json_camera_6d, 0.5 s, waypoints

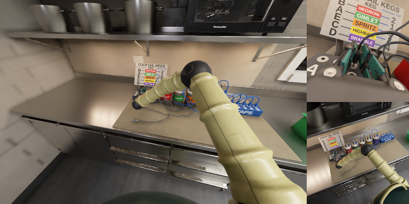R -73 -117 962, 20 -58 79, 98 13 -15, 18. Base. Camera 603, 0 -80 -60
{"arm": {"position": [-0.073, -0.117, 0.962], "rotation": [0.017, -0.806, -0.592, 0.979, 0.133, -0.152], "gripper": 0.018}, "base": [0.000, 0.000, 0.000]}

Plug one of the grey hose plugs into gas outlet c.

{"arm": {"position": [-0.073, -0.104, 0.970], "rotation": [0.017, -0.805, -0.593, 0.980, 0.131, -0.151], "gripper": 0.000}, "base": [0.000, 0.000, 0.000]}
